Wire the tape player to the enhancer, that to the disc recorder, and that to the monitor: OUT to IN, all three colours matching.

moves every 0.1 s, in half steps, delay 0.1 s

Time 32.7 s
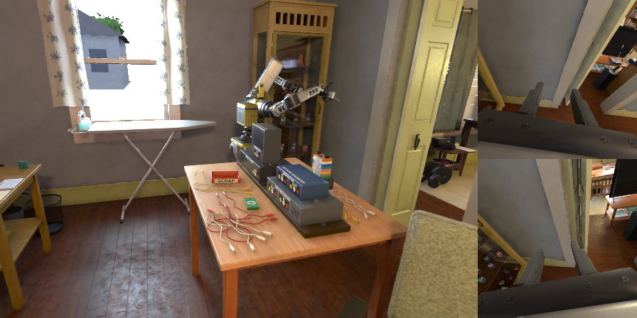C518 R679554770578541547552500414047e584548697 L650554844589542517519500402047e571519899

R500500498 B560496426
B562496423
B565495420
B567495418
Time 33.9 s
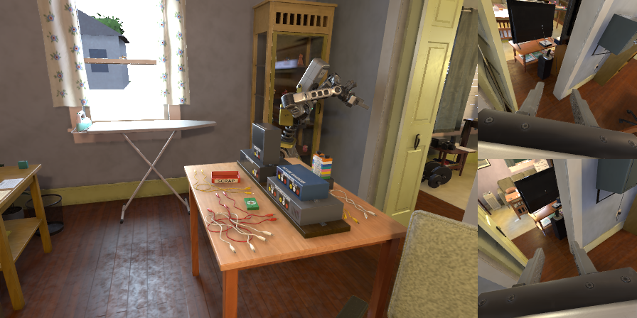C518 R697554683589541480478500402047e578548696 L728554757576542451446500416047e713519847

B568495417
B566495419
B564495421
B561496424
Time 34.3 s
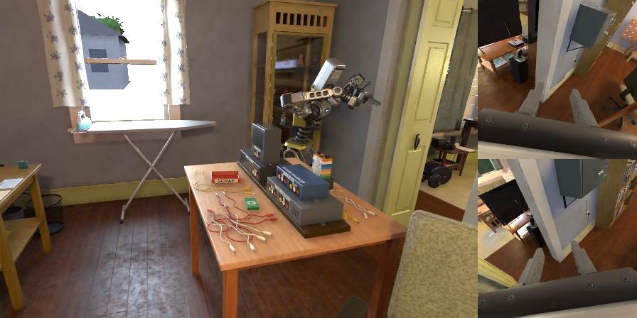C518 R690554658583541462458500409047e577548696 L736554724564542435429500430047e737519820

B558496428
B556497432
B553497435
B549497439
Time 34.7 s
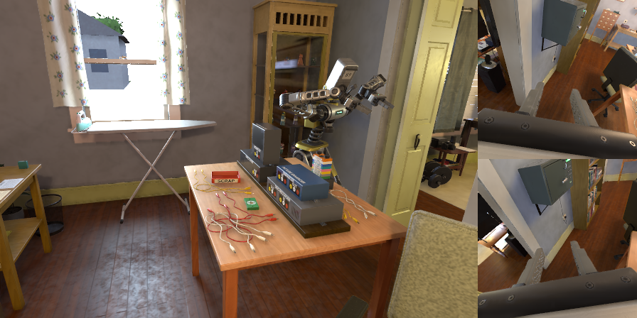C518 R678554635572541445439500421047e575548697 L736554689548542423415500447047e758519784

B545497444
B541498450
L500500502 B537499455
R502500502 B533499460
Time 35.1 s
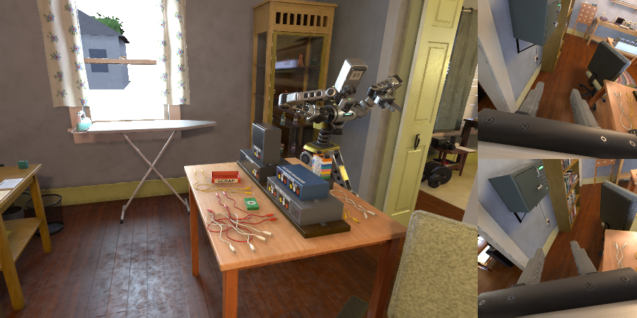C518 R665555620562541433427500432047e574548698 L732554663535542416408500462047e769519752

B528499465
R500500500 B523500472
R500498500 L500498502 B518500478
L502498502 B513500484
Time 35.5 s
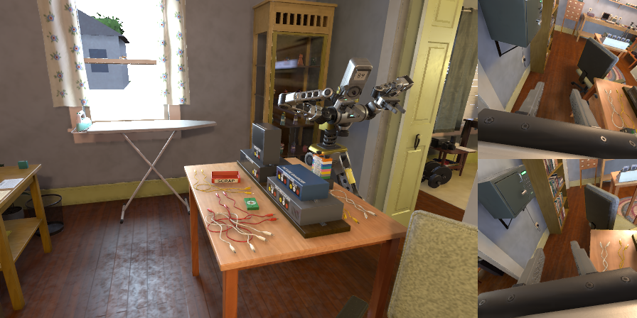C518 R655555611555542427420500440047e574548699 L727554647526542413404500472047e773519732

R502500500 B508500490
L500500502 B504500495
B505500498
B511500498
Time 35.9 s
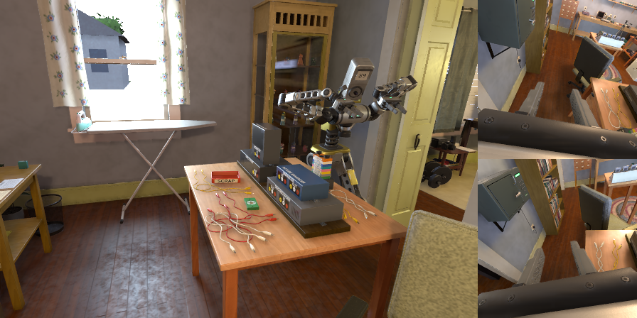C518 R653555608552541425418500443047e574548698 L725554643523542412403500475047e775519725

B520500496
L502502496 B529500493
R500500498 B537500491
B544499490
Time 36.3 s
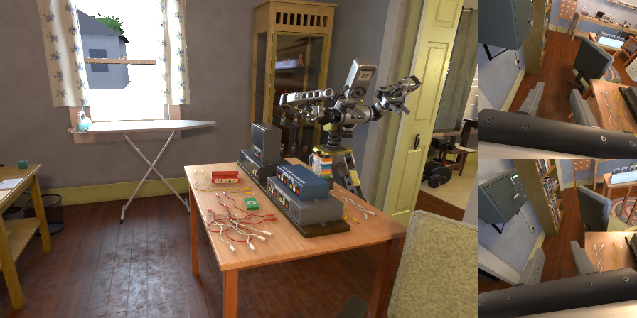C518 R654554601551541424417500444047e578548690 L727554634521541411403500476047e779519713

B550499489
B556499487
B561500486
B565499485
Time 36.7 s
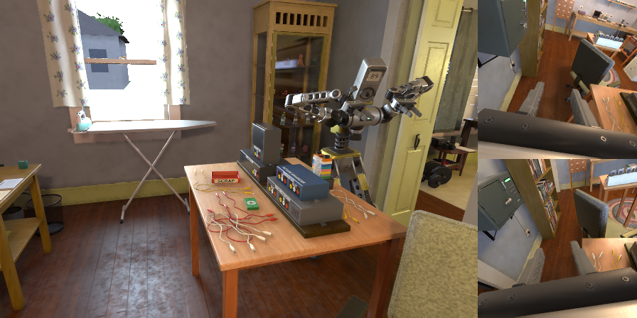C518 R657554584549541423415500447047e583548678 L731554615519541411402500479047e785519696

B568499485
B570499484
B572499483
B572499483
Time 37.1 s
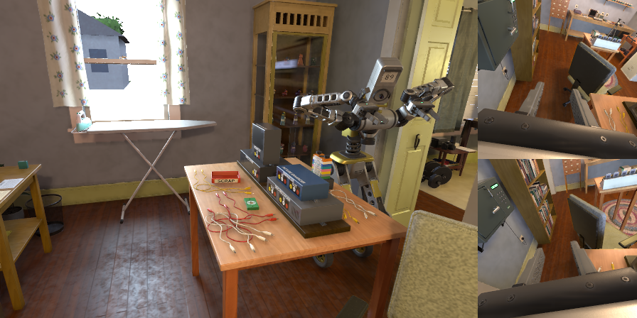C518 R661554559545541421413500451047e591548656 L736554587515542410401500484047e794519665

B571499484
B570499484
B567499485
B563499485
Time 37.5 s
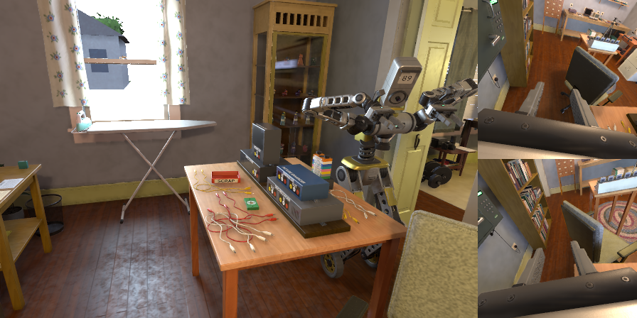C518 R664554533541541419411500455047e599548633 L741554556510542410401500489047e801519632

B559499486
B554499488
B547500490
B540500491
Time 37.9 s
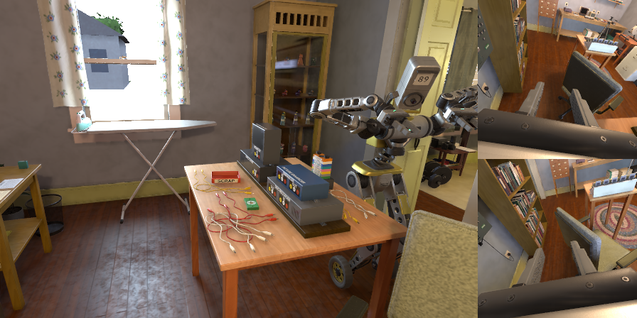C518 R665554510538542417409500459047e604548613 L743554531506542409400500493047e807519603

B533500492
B525500494
B517500496
B509500498
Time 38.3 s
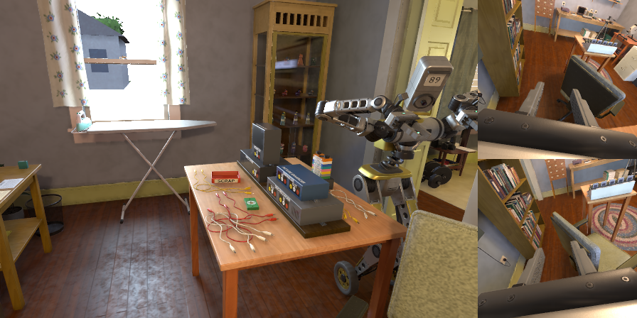C518 R666555497536542416408500461047e607548602 L744554516504542409400500495047e809519587

B503500497
B500500493
B500500485
B500500477
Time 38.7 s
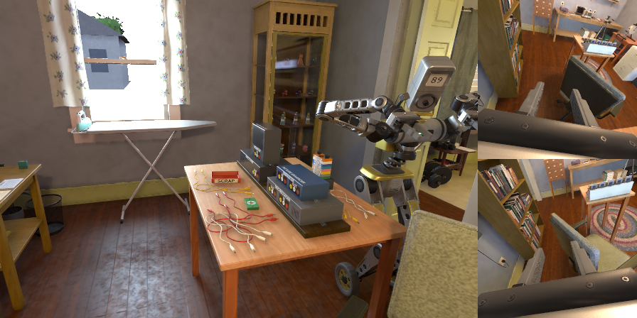C518 R665554496535541416407500462047e607548601 L743554514503542409400500496047e809519584

L498500498 B501500469
R498500502 L498500500 B501500462
B502500455
B502500449
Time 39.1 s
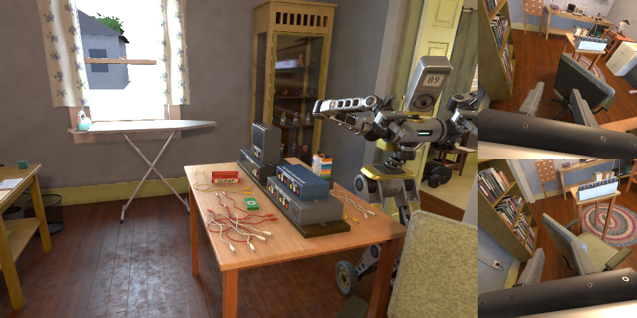C518 R653554502527541413405500470047e605548612 L732554513495542409400500505047e805519577

L498500500 B502500443
R498500500 B502500437
B502499432
B502499428
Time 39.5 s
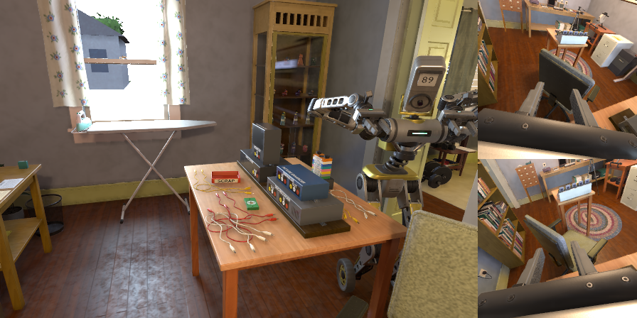C518 R630554518510541410401500489047e604548638 L710554513478542412403500524047e791519561

B502500424
B502500421
B502500418
B502500416
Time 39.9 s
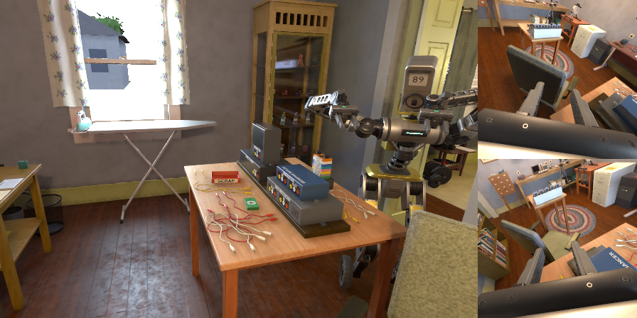C518 R610554539492541409400500509047e607548659 L687554518461542418410500543047e778519550

B502500415
B502500415
B502500416
B502500416
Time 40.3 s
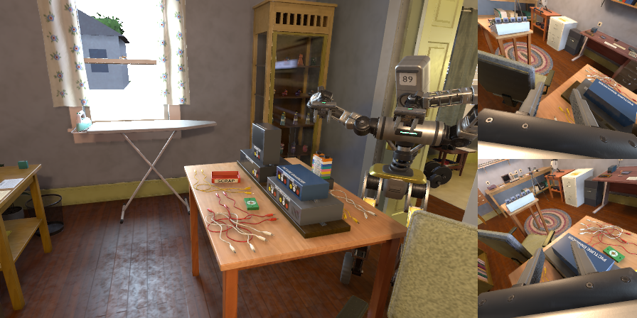C518 R589554575467541415407500536047e623548694 L658554533440542432425500566047e751519537

B503500418
B503500420
B502499424
B502499427
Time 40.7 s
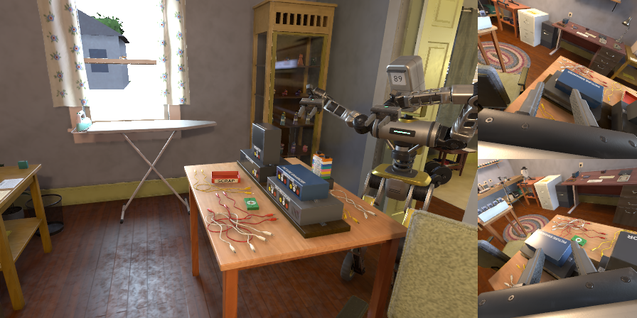C518 R581554605450541424417500555047e636548711 L639554550426542446441500581047e734519534

B502500432
B502500437
B501500442
B501500448
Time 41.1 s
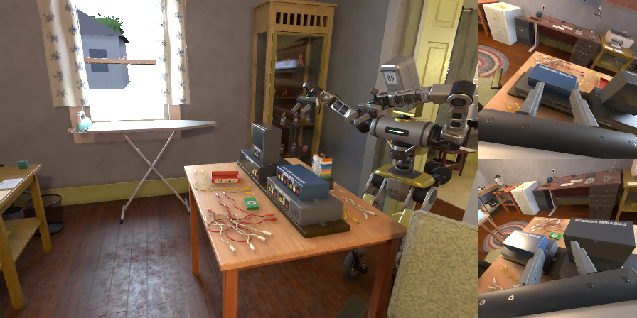C518 R579554635435541436430500571047e655548727 L624554569417542463459500591047e715519534

B501500454
R500500498 B501500461
L500500498 B501500468
R500500498 B501500476
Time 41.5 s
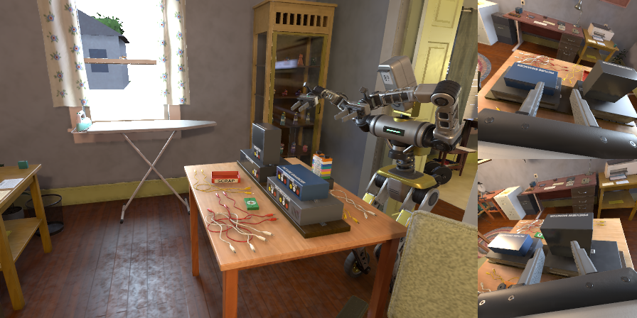C518 R581554655427541446441500580047e669548736 L617554584413542475472500596047e702519536

B501500484
R500500496 L502500498 B500500492
R500500498
hold
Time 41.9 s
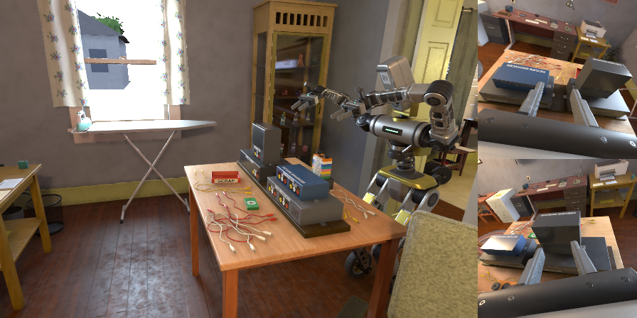C518 R583555662424541450445500583047e675548739 L615554589411542479477500597047e697519537

hold
hold
R500500500500500500483 L502504484500502498500
R502500498 L504508463499502494496
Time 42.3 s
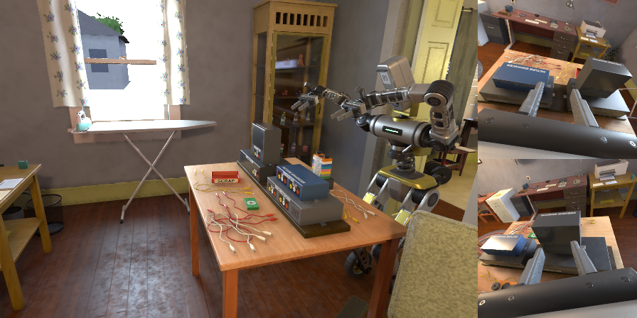C518 R583555662424541450445500583041e675548739 L615554589411542480477500597047e697519537

R511504485502504498516 L506514437501504492500
R519510472504510496514 L508520421503506488494
R535518452505516493500 L511522406503506486500e549534423
R546522437505520489500 L512522402503506486500e557538426
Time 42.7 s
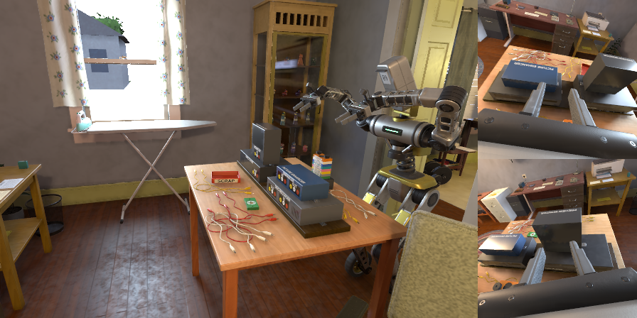C518 R585556658423544454449500586044e675544737 L617558575414548483481500598041e702524526

R555526428505524487500 L512522400503508486500e558542432
R557528422505526487496e488404421 L510524399503508486496e556546438
R558530420505526485500e468422417 L510522401503506486500e555546446
R559530422505526485500e453440412 L512524400503506486500e552546455
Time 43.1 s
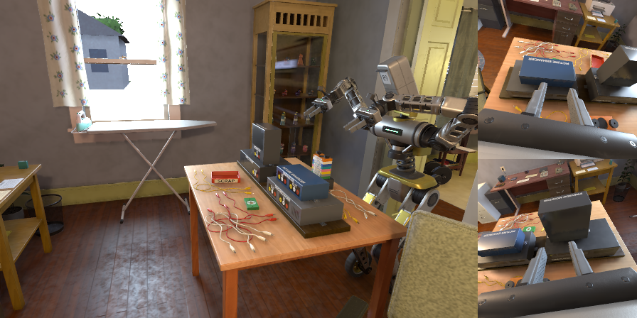C518 R599562640420554473467499595040e674520719 L620563551419558489487500599037e717535509

R559528424503526486500e448448405 L512522400500506484500
R559526424501526486496e446460401 L512520402501506486496
R550522437501520488500e442482419 L508516421501506488500
R537518452501514492500e428510443 L506514441501506490500
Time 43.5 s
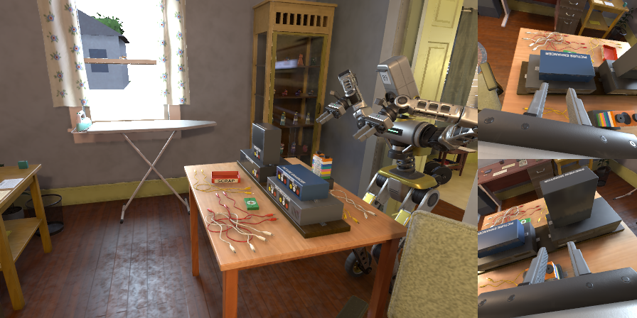C518 R610568627422561487484500599036e665512704 L622567533425565493490500600033e725541503

R530514461499512492500e407536451 L505512451499504492500
R528514461499512492500e386562447 L505510453499502494500
R524512463502508496500e378588444 L504508461499502494500
R514508479500508496497e388604449 L503506474500502496497
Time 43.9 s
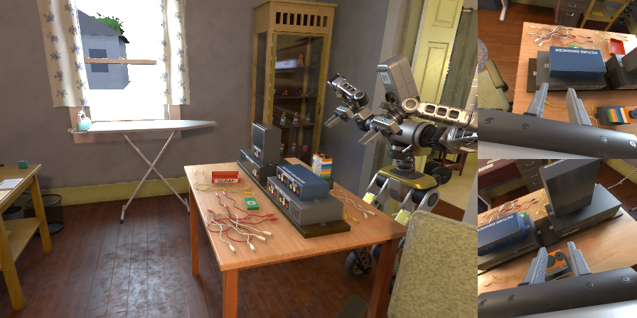C518 R617571617424565495493499600036e640523688 L623570521429570496494500600033e729546500

R505504493498506496497e433576471 L502504480500502498500
L502504480500502498500
L504504480500500496500
L504504480500500496500
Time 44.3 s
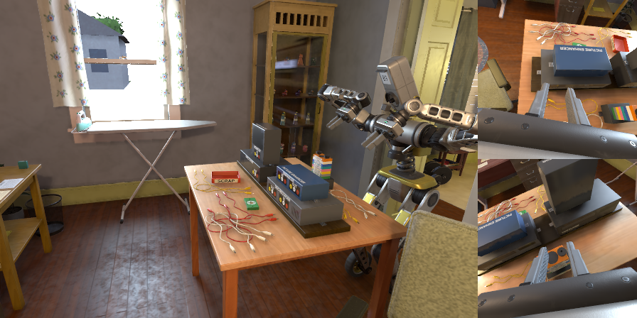C518 R618571616425567497496500600033e631533685 L624570517430571496495500600030e730548500

L502504478
L502504480502502498500
L503502488
hold
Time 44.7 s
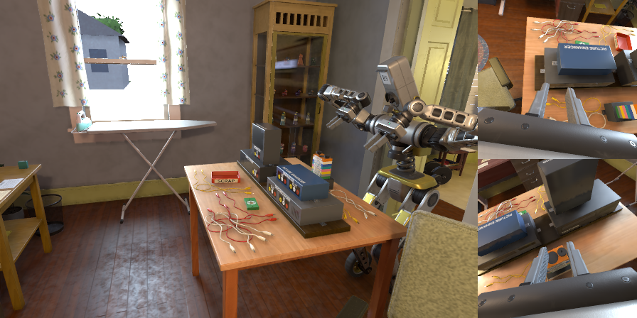C518 R618571616425567497496500600033e631533685 L624571513431573497496500600030e730549499

L500500500
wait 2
R498498502
R496498504500502502500
R495496509500504502500
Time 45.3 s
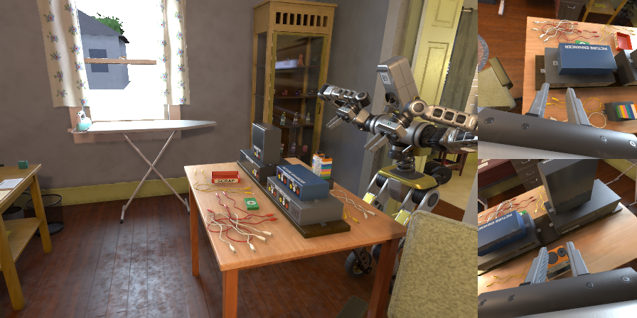C518 R618571616425566497496500600033e632533685 L624571513432573497496500600030e730549499

R491494513502506502500
R488492519502506504500e509490513
R486490525502508504500e514484519
R483488532503510506500e518484520
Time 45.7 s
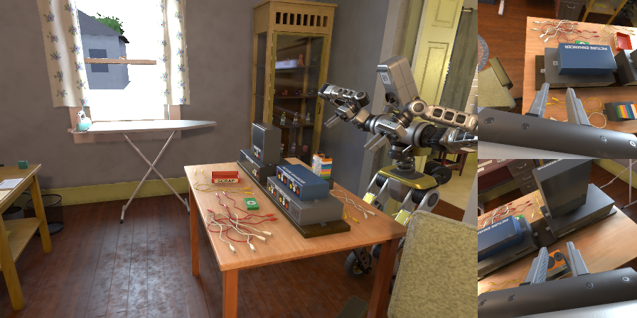C518 R616570620424565501500499600033e633532686 L624571513431573497496500600030e730549499

R481486536503512506500e518486522
R480484540503514506500e523484526
R478480546503516506500e525482530
R479480552503518506500e527484533 L500500500
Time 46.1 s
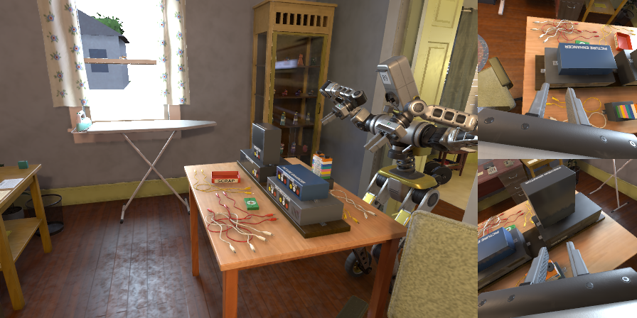C518 R612567628422561509510497600033e637528692 L624571513432573497496500600030e730549499

R480478558501520506500e532484535
R480478564501522506500e534486539
R481476570498524504500e536488543
R483476574498524504500e539490544
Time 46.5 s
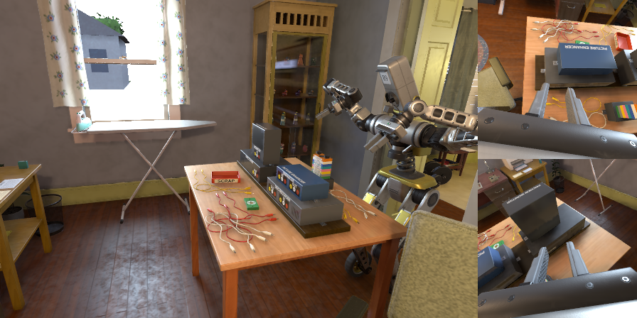C518 R607561643422558523527498596033e645525702 L624571513431573497496500600030e730549499

R486478578496524502500e543494546
R490482581494526503500e545498550
R492484585492526501500e545504550
R497488587492526499500e545508552
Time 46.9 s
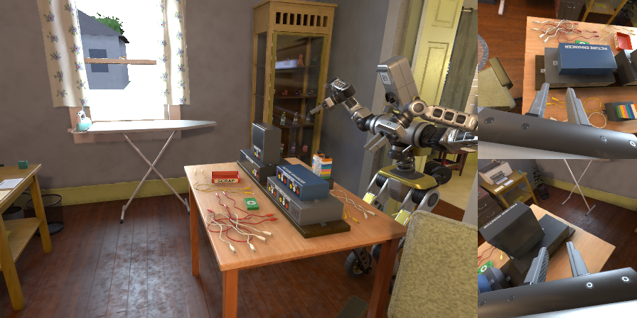C518 R604557660426558534544502590033e654525712 L624571513432573497496500600030e730549499

R501494586490524499500e545514552
R504500584488524497500e543520552
R508506582483524496500e543526550
R510512577481522494500e541532548
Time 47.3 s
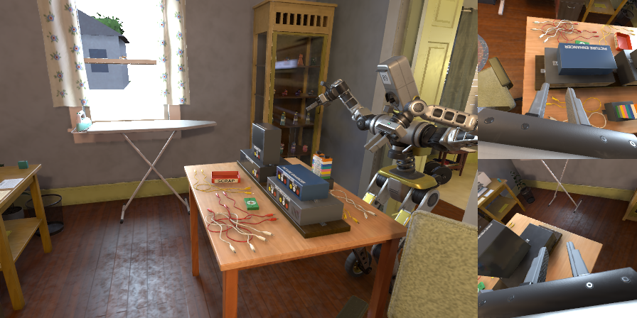C518 R604557676433563540557508582033e661527721 L624571513431573498496500600030e730549499

R513520569481518492500e537538547
R514528561479516490500e532542543
R513534553479514490500e528548539
R510538543477512490500e522552536
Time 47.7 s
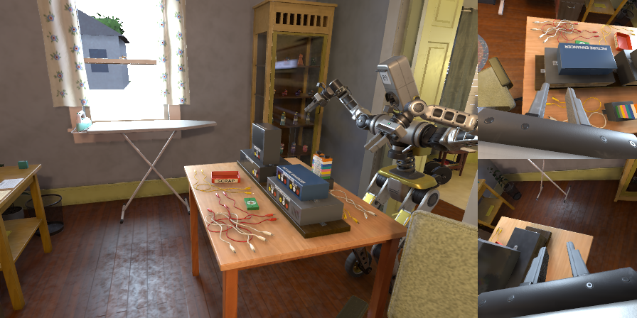C518 R607563692444574537569517570033e671539733 L624571513431573498496500600030e730549499

R509544533477508488500e515554531
R510546521477504486500e509556527
R509548507477500486500e500558522
R506548495477498486500e496556519
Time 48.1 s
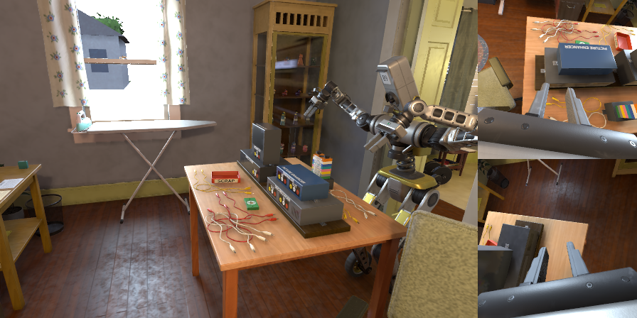C518 R609573696452584525573523564033e673551739 L624571513431573498496500600030e730549499

R503548486477494486500e489556513
R502544476479490488500e483556508
R501540466481486488500e478548502
R500534456483484488500e468546497
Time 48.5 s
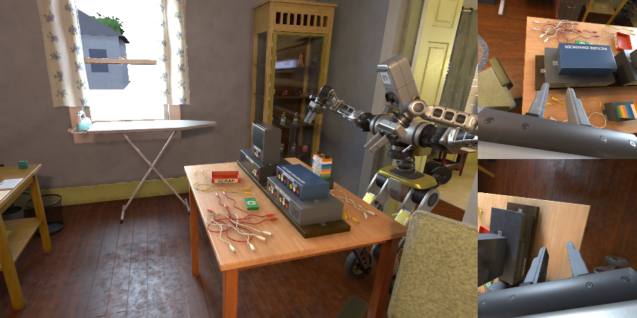C518 R610581693458590509571526565033e670560741 L624571513432573497496500600030e730549499

R499528450483482490500e463542494
R499524446487480491500e463532490
R500520444489480491500e460524486
R502514441491478493500e458520482
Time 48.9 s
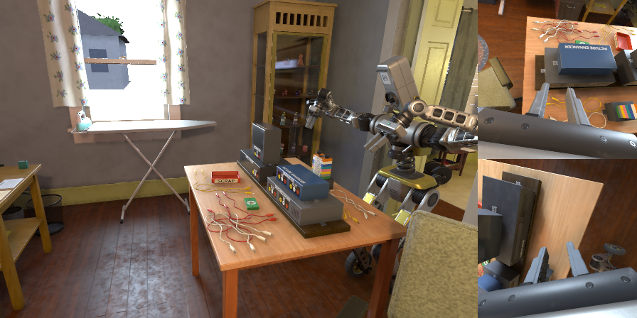C518 R609587682465594494564528571033e663568740 L624571513432573497496500600030e730549499

R504508441495478494500e458512480 Le500500502
R506504443498478496500e459504476
R506500441500476496500e457494474 Le500502500
R507500445504476498500e461488474
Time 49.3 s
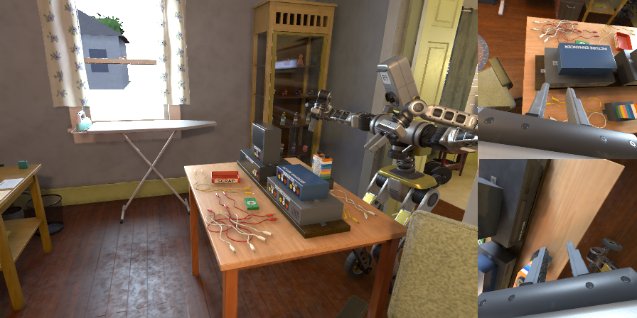C518 R611589669471595486553528580033e655571735 L624571513431573497496500600030e730549499

R507496453504480500500e467484475
R510494457506482499500e470480477
R508492463508482501500e474474477
R509492467510484501500e478470480
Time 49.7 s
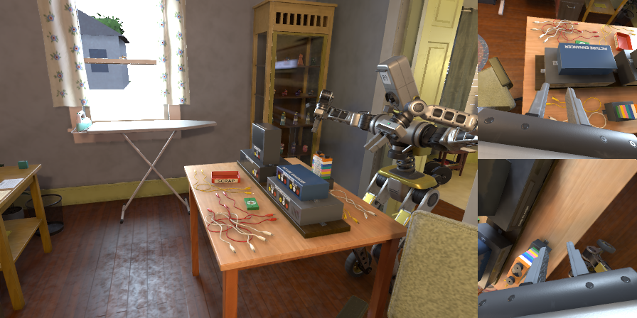C518 R612588660474595486541524588033e647568730 L624571513432573497496500600030e730549499

R509492473510486501500e482470482
R508492477510486503500e486468481
R506492481512488503500e486468479
R507490485512492503500e490466483
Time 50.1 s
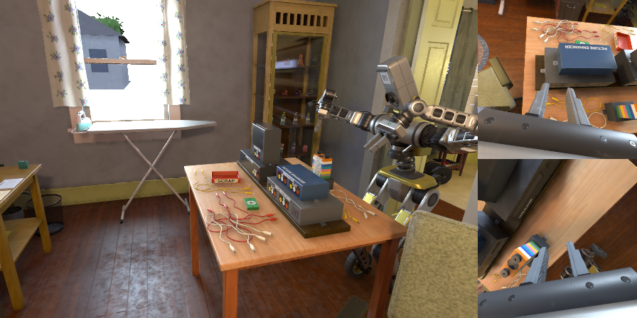C518 R614586654473596490530518594033e643561725 L624571513432573497496500600030e730549499

R505490489513494505500e494466484
R503490494511494505500e499468488
R504492496510494503500e501468488
R504492498510496503500e501470490
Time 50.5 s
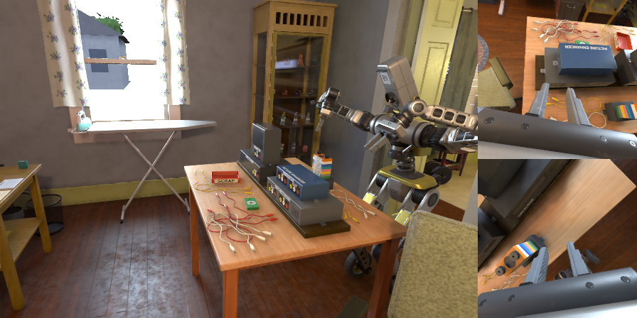C518 R615584652471596497525510596033e641554722 L624571513431573497496500600030e730549499

R502492500510496503500e503472490
R502492502508498503500e503478492
R500492502506500503500e503482494
R500494502506500503500e503482494
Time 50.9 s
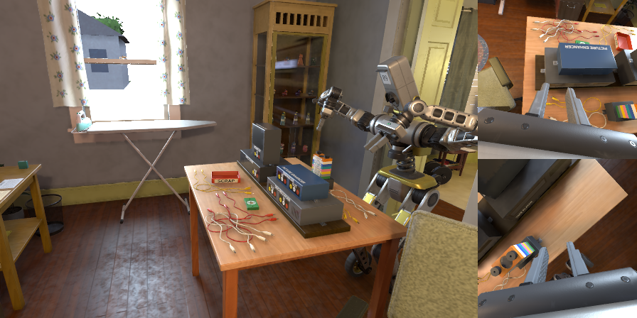C518 R615582652468595504523504597033e642547719 L624571513432573497496500600030e730549499

R500496502506500503500e504484496
R500496502e504488496
R500496502504500502500e504490498
Re502492498
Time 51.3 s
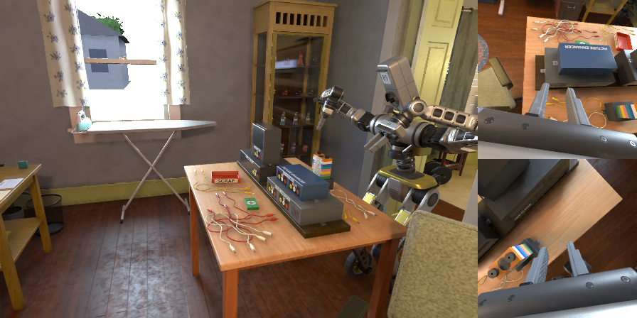C518 R615581652467594507523501597033e642545719 L624571513432573497496500600030e730549499

hold
hold
hold
hold
R506504483500502502497
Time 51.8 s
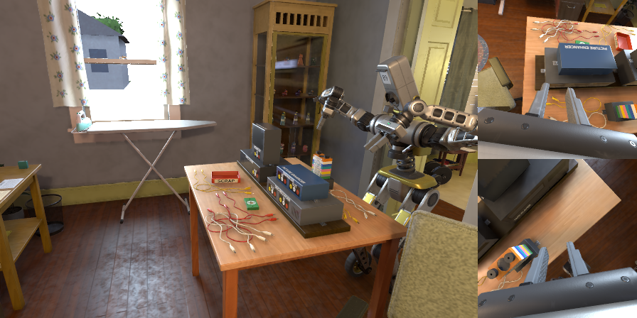C518 R615581652467594508523500597033e643544718 L624571513432573497496500600030e730549499

R515506464500504504500
R522510440503508506500
R530514423503510508500
R535518410503512510500e476442398
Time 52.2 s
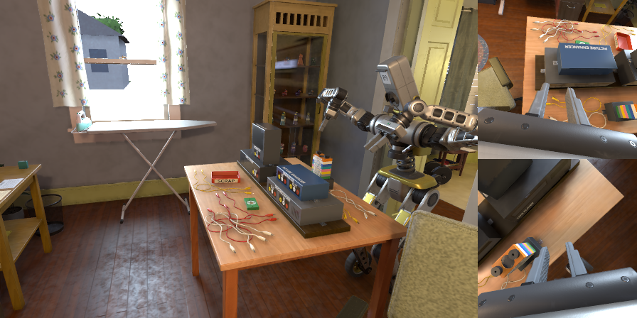C518 R618582646464593510526500596030e640540712 L624571513432573497496500600030e730549499

R537518406503512510500e483442385
R537516404503514510500
R537516404503514510500
R537518404503512510500
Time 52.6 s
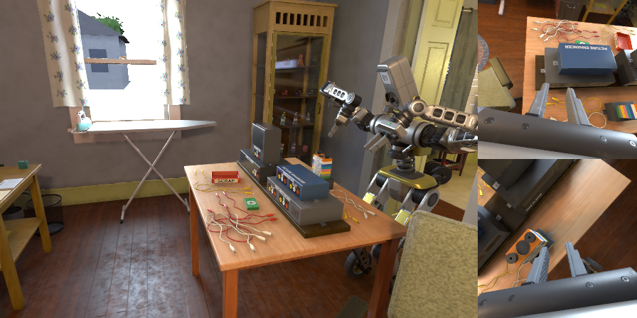C518 R627586623458589517537499593030e635526680 L624571513432573497496500600030e730549499

R537518406503512510500
R537522408503514510500
R535528410503514510500
R528542421505512510500
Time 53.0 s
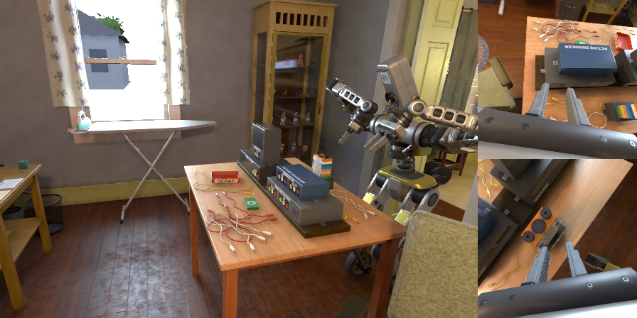C518 R634590606454586523545500589030e638524659 L624571513432573497496500600030e730549499

R520554434505512508500
R509568451503510506500
R501576466500510504500
R494580480500508502500
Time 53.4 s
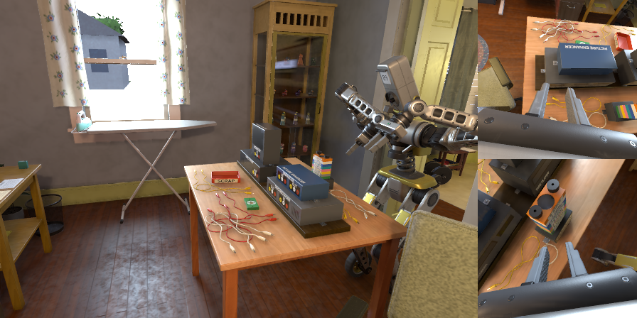C518 R639603590452582531554499584030e642532635 L624571513432573497496500600030e730549499

R491578491500508502500
R489578495500506500500
R488578497500506500500
R488578499500506500500
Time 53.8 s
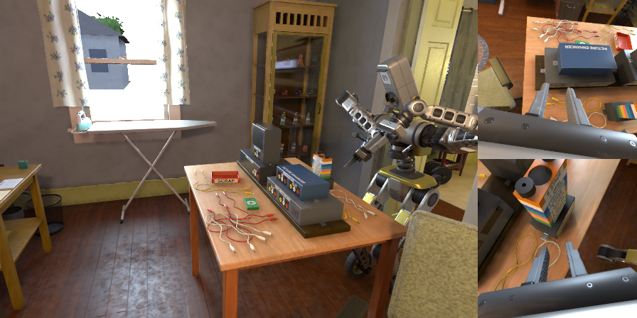C518 R637618588453581534558500581030e641539629 L624571513432573497496500600030e730549499

R488576499500506500500
R490560499500506502500e485552489
R494542499
R496522498
